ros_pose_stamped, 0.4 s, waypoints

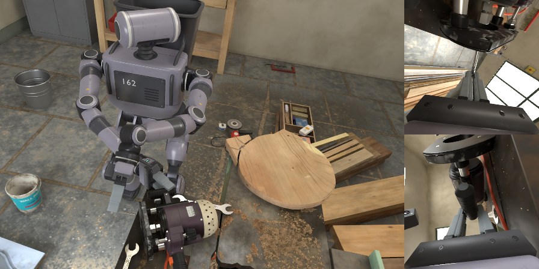R 617 254 60, 55 84 1, 1 0 -100, 29. L 752 131 110, 80 -2 -60, 58 30 76, 6. Camera 1212 387 830, -75 -7 -65, -17 98 10
right_pose: {position: {x: 0.6173, y: 0.2543, z: 0.0599}, orientation: {x: -0.676, y: 0.199, z: -0.205, w: 0.679}}
right_gripper: {position: 0.0287}
left_pose: {position: {x: 0.7521, y: 0.1307, z: 0.1101}, orientation: {x: 0.533, y: 0.720, z: 0.256, w: 0.365}}
left_gripper: {position: 0.0057}

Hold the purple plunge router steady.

right_pose: {position: {x: 0.6175, y: 0.2543, z: 0.0586}, orientation: {x: -0.679, y: 0.201, z: -0.202, w: 0.677}}
right_gripper: {position: 0.0000}
left_pose: {position: {x: 0.7761, y: 0.1565, z: 0.0796}, orientation: {x: 0.518, y: 0.725, z: 0.297, w: 0.344}}
left_gripper: {position: 0.0000}
